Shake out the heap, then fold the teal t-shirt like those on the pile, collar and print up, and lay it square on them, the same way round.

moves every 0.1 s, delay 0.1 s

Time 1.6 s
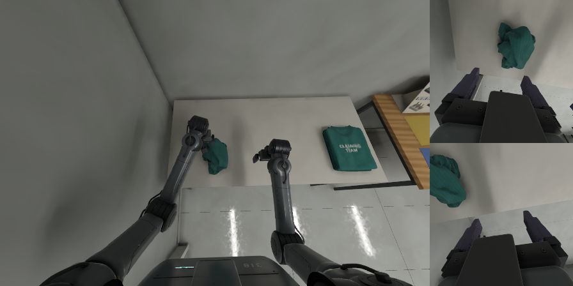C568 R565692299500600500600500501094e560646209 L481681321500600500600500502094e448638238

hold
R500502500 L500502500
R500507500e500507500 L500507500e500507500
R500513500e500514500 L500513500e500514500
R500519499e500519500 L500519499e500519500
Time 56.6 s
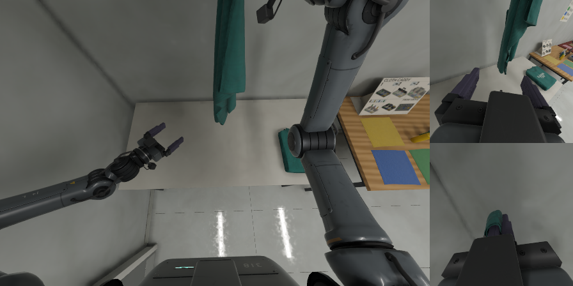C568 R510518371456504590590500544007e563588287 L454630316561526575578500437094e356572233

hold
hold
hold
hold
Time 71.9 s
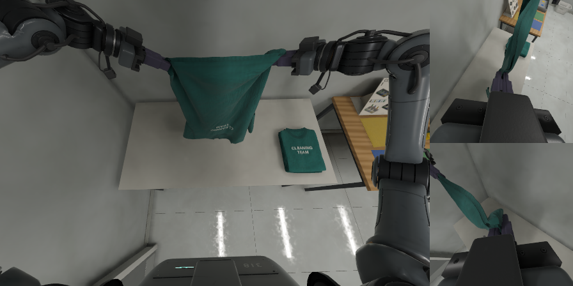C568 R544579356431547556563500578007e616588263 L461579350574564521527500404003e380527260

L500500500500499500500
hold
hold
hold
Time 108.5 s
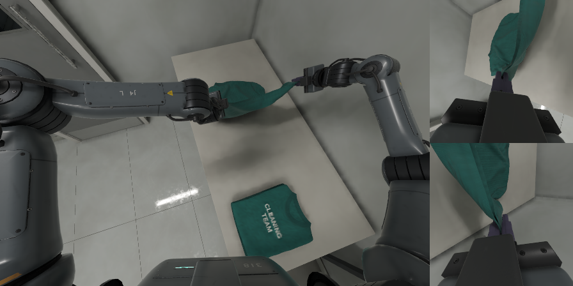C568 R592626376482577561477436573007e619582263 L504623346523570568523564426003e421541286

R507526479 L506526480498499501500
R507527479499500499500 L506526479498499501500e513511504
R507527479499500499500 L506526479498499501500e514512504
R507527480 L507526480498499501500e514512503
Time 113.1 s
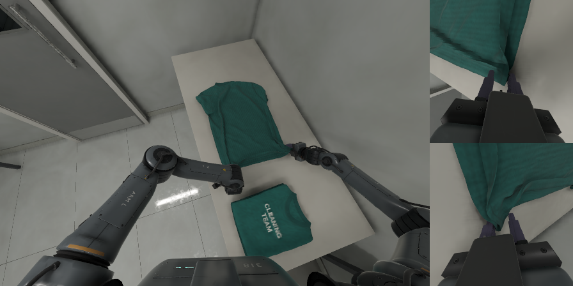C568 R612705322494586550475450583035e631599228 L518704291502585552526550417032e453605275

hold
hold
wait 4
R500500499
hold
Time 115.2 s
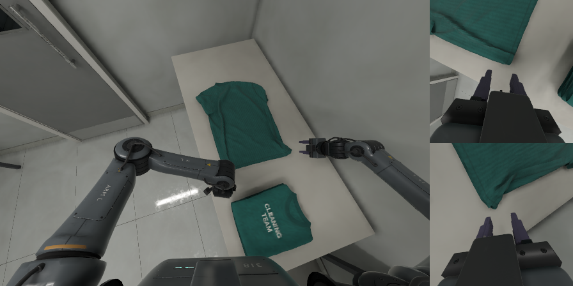C568 R618681316488592536500463593042e638584225 L509681283512590543543534416042e435598281

R491483494491510508500 L491482501493493491504e469490501
R490484494490511509500 L491484501493493491500e467494498
R489484495490511509504 L489484502494494491500e466493496
R489484495490511509500 L488484502494494491500
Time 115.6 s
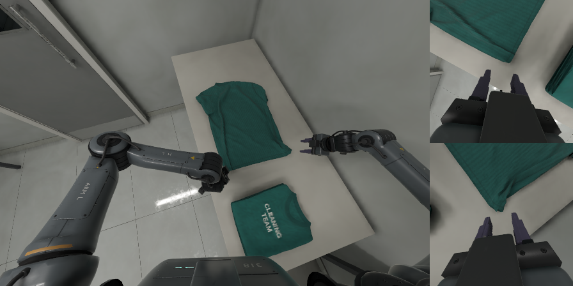C568 R614674313480595526520478596044e638583227 L505673284520591535555519419046e422593283

R489485494491511509500 L487485502494494491504
R489486494492511508500 L485485502495493491500
R489485495493511507503 L482485502496492493500
R488484495497513505500 L477485503498491496500
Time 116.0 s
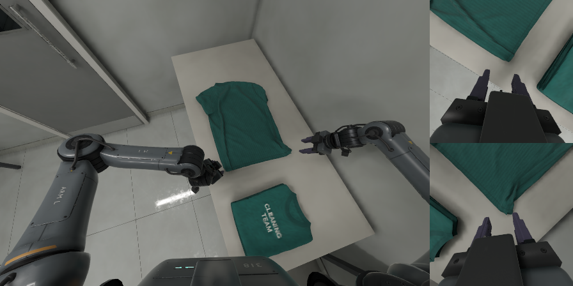C568 R609667311472594517538494592048e638582228 L499666285529591530564504424050e407590279

R489484495501516504500 L472484505500489498503
R488484495502516503500 L466485505501489499500e472486490
R487484495503516502503 L462485507502489499500e468485486
R486485496503516502500 L458486508502489499500e466487480
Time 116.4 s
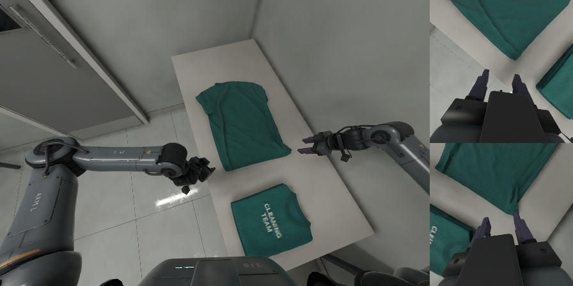C568 R604660309470593523558499582051e640577223 L487659287529590533575500434053e394586275

R486487495502515503500 L457487507501489499500e464486476
R486488495502514503500 L456488507501490500500
R487488495503514502500 L456489508501490500504
R487489495502513502500 L456490507501491499500
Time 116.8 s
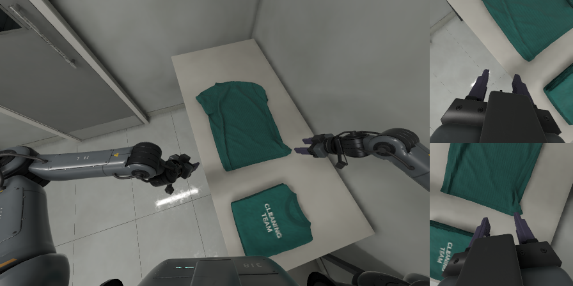C568 R597654307474591533575498566054e642568218 L468653290524589540585501448053e378579265

R488490494502512502503 L456490507501491499500
R487491495502512502500 L455491507501491500500
R488492495502512502504 L457492507501492500500
R488492495502511502500 L456493507501492500500
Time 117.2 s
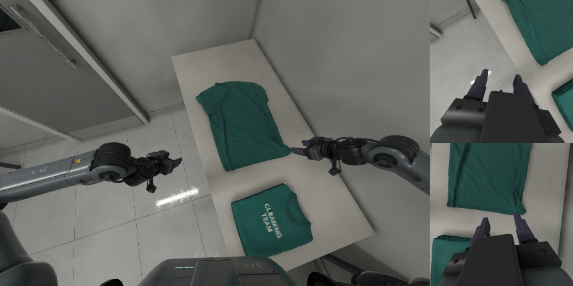C568 R592649304479589541587498550057e643563216 L449649293519588544592500460057e364574248

R488493495502511501500 L456493507501492499500
R489494496502510501500 L459494507501493499500
R489495496501508502500 L463495506501494500503
R493496497501506501500 L473496504501496500500
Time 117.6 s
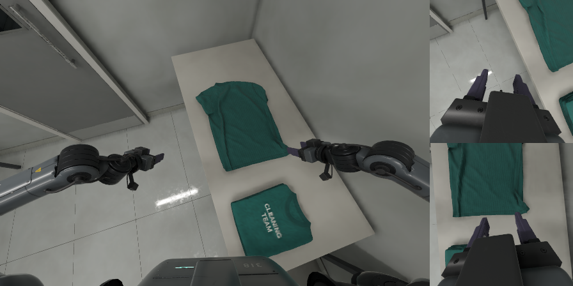C568 R586646302484587547594499535058e643561215 L430646297514587547596500471057e355569231

R495497498501504500500 L482498503501497500500
R498499499500502500500 L491499502
hold
L500500500
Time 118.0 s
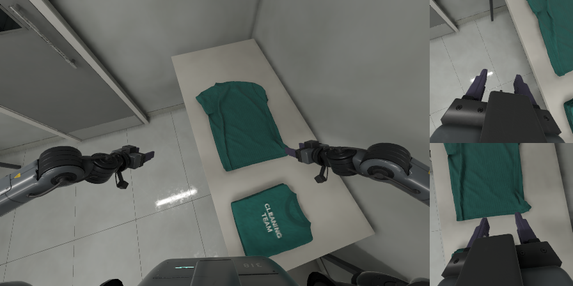C568 R584645301486586548596499528058e643562216 L421644298512587549597500476060e353567223

hold
hold
hold
hold
B502503497
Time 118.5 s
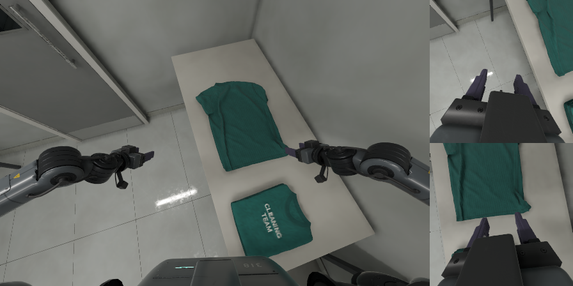C568 R584645301486586548596500528058e643562216 L421644298512586549597500476060e352567223

B505508490
B509513483
B512519476
L500500501 B516524470
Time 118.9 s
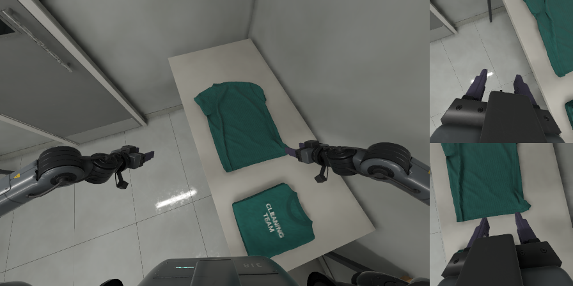C568 R584645301486586548596500528058e644562216 L421644298512587549597500476060e353567221

B519529463
B523533457
B526537451
B529541446
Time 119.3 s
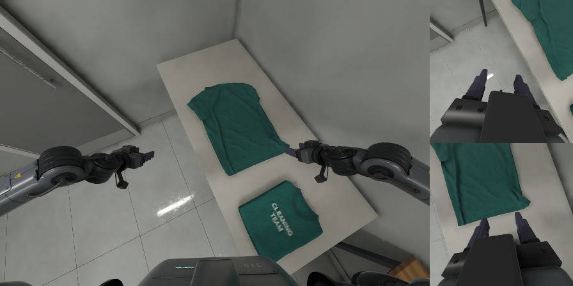C568 R584645301486586548596500528058e645562217 L421645298512587549597500476060e354567219

B531545442
B534548438
B537551433
B539553430
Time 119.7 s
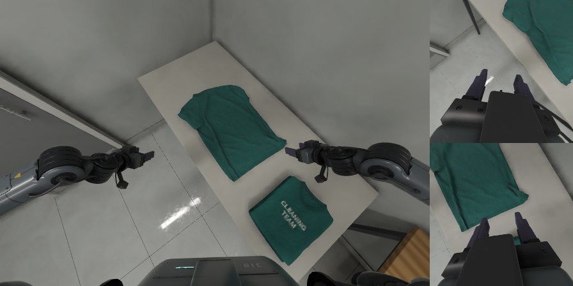C568 R584645301486586548596500528058e646562218 L421645298512587549597500476060e355567218

B540555427
B541557425
B542558424
B542558423
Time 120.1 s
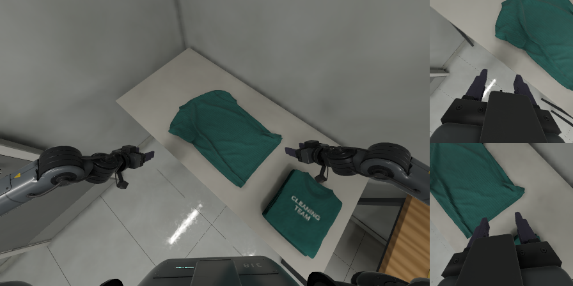C568 R584645301486586548596500528058e646562218 L421645298512587549597500476060e355567217

R500499501 B542558423
B542557424
B542557425
R500500501 B541555427
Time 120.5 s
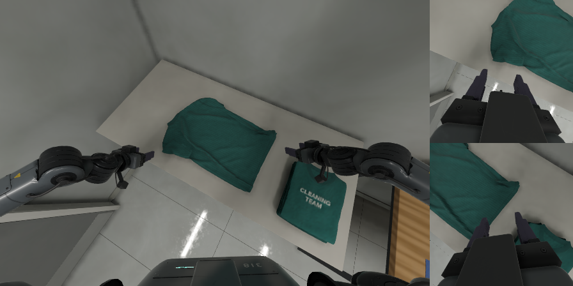C568 R584645301486586548596500528058e646562218 L421645298512587549597500476060e355567217

B539553429
B537551432
B535549435
B532546440
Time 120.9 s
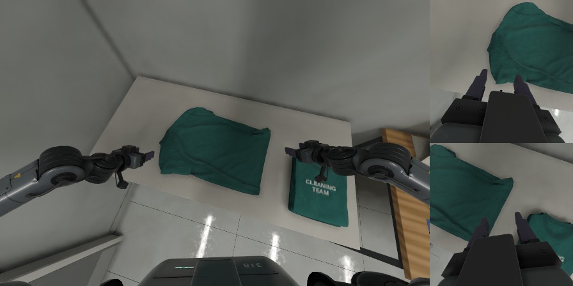C568 R584645301486586548596500528058e645562217 L421645298512587549597500476060e355567218

B530543445
B527539450
B524535455
B520530461
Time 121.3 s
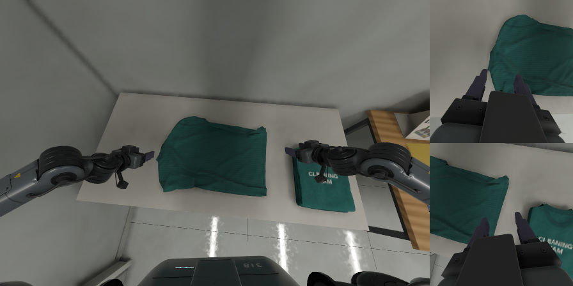C568 R584645301486586548596500528058e645562217 L421644298512587549597501476060e354567219

B517525467
B513520474
B510515481
B506510487
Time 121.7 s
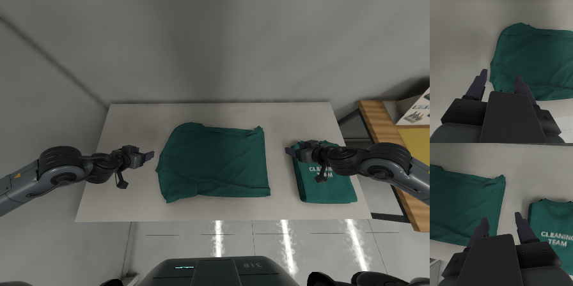C568 R584645301486586548596500528058e644562216 L421644298512587549597501476060e353567222

hold
hold
hold
hold
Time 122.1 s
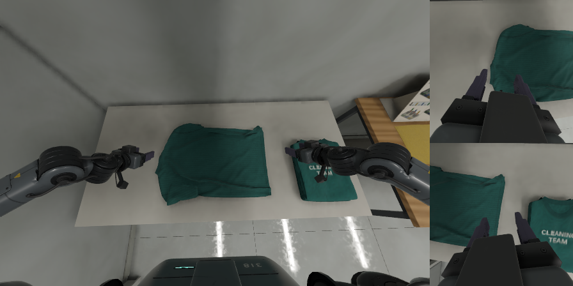C568 R584645301486587548596500528058e643562216 L421645298512587549597500476060e352567223

hold
hold
L502503497499503501500
L505506493498507501497
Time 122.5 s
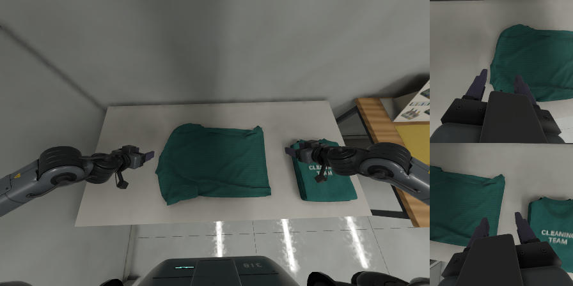C568 R584645301486586548596500528058e643562216 L421645298512587549597501475060e353567223

L508510489497511502500
L509513486497513503500
L510515485496514503500
L510516486496515503496
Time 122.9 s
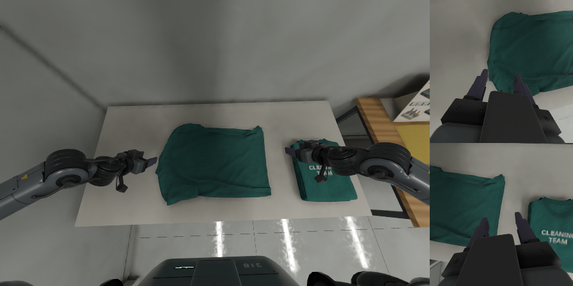C568 R584645301486586548596500528058e643562216 L425649293516589542591503459057e353568223

L510517486496515503500
L510517485496514503500
L510517486496514503500
L509518486496514504496
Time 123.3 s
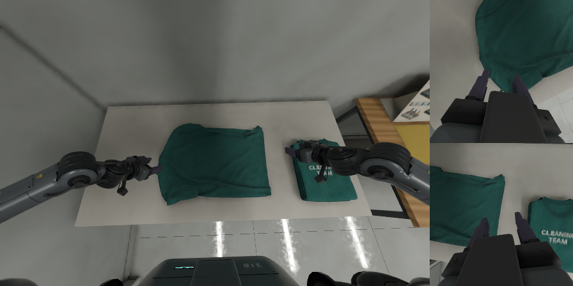C568 R584645301486586548596500528058e643562216 L429657287521592533579504439053e354570226

L508519486496515504500
L508519486496515503500
L508519486496514503500
L508519486496514503496
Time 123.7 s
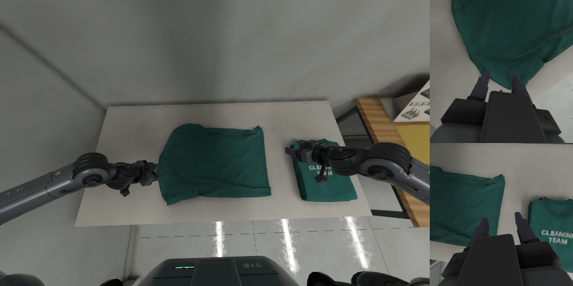C568 R584645301486586548596500528058e643562216 L433665280522595522564503423049e355574231

L509519487496515503500
L508520487496515503500
L507520487496514503500e508509515
L507521487497514504500e509509517
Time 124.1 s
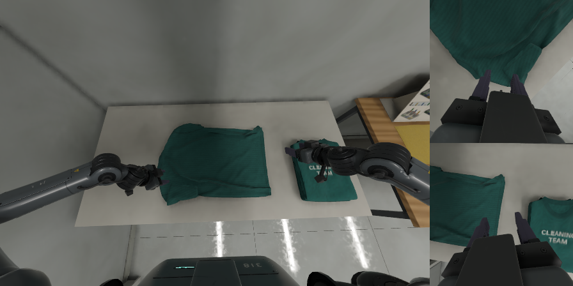C568 R584645301486586548596499528058e643562216 L436674274521597512545501411045e358579236

L507521488498514505500
L507522488498514506497
L506523488499514506500
L505524488499514507496
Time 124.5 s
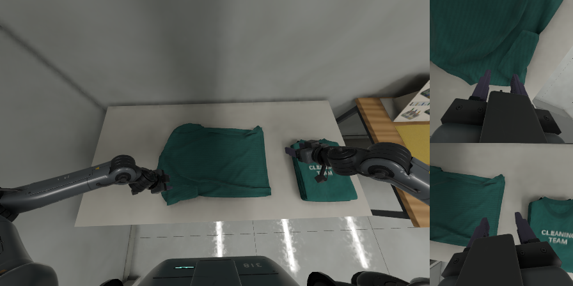C568 R584644301486586548596500528058e643562216 L439683269515599504524501403045e363583244

L505525488499514507500
L506525490499513506500
L505524490499512506500
L504520492500511505500
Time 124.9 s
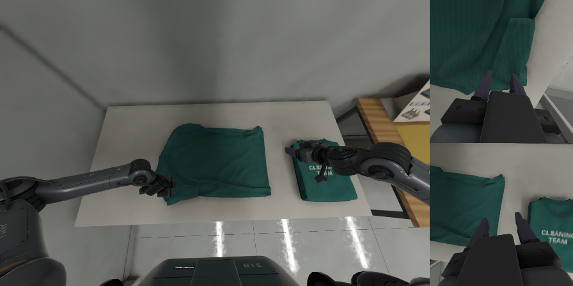C568 R584644301486586548596499528058e643562216 L441695264506600501504500400041e370591250

L503516493500509504500
L501511496500506503500
L501505498
hold
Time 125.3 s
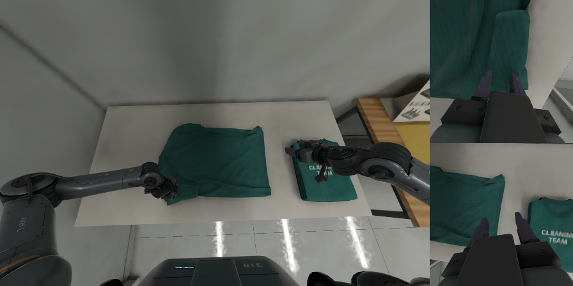C568 R584644301486586548596500528058e643562216 L443701262500600500492500400041e376596254

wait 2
L499501500
L499503500
L498505500
L498505500
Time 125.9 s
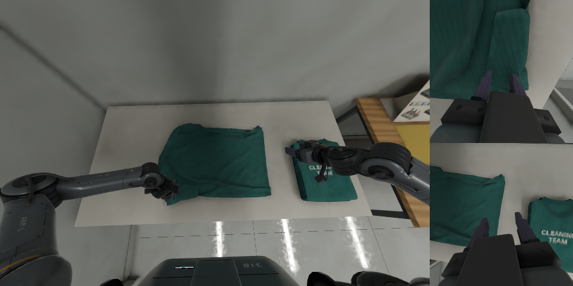C568 R584644301486586548596500528058e643562216 L442701261500600500492500400041e376597254

L498505501499500500500
L498505501
L499505501e502499502
L498505500
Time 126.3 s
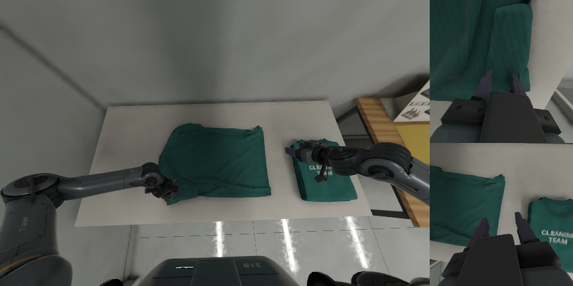C568 R584644301486586548596500528058e643562216 L442704262500600499492499400041e376597254

L498505501
L498506500
L498506500
L498505501
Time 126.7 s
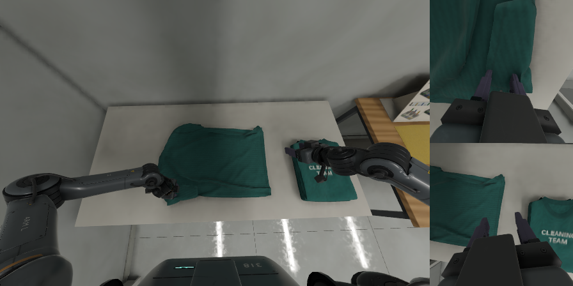C568 R584645301486586548596500528058e643563216 L441707262500600499492499400041e376598254

L498505501
L498504500500500500497
L499503500500500500496
L500502500500500500509
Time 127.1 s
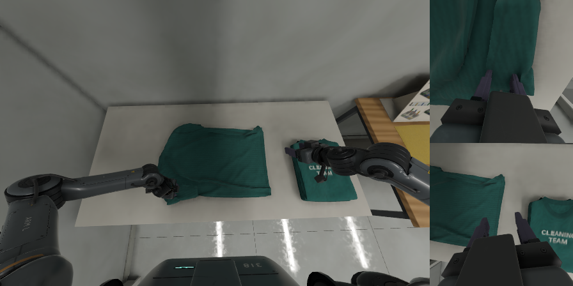C568 R584645301486586548596500528058e643563216 L440709262500600499492499400041e377599253

hold
hold
hold
hold
hold
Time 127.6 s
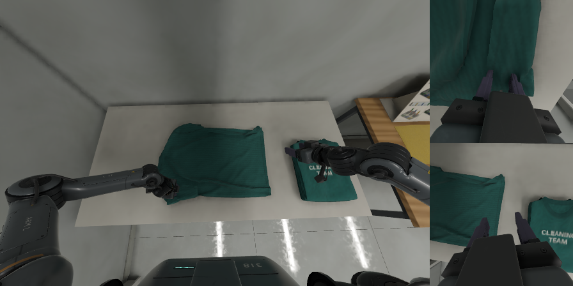C568 R584645301486586548596500528058e643563216 L440709262500600500492500400037e377599253

hold
hold
hold
L500500500500500500493
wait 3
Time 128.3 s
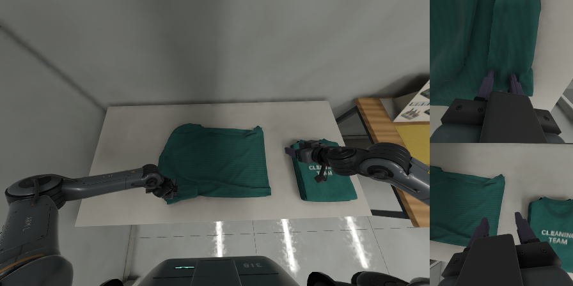C568 R584645301486586548596500528058e643563216 L440709262500600500492500400033e377599253

hold
hold
L500501500500500500496
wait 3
L500500500500500500494
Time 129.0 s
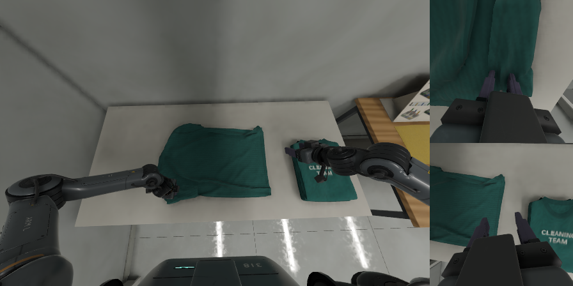C568 R584645301486586548596500528058e643563216 L440709262500600500492500400030e377599253

hold
hold
hold
L500500500500500500495
hold
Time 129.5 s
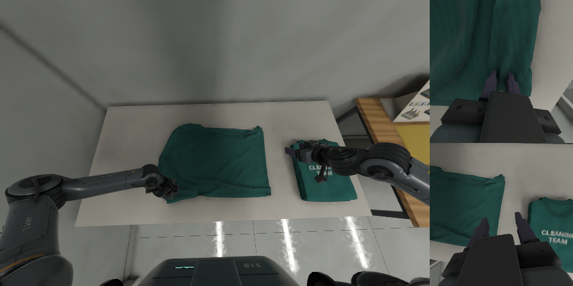C568 R584645301486586548596500528058e643563216 L440709262500600500492500400024e377599253

hold
hold
L500501500500500500495
hold
hold
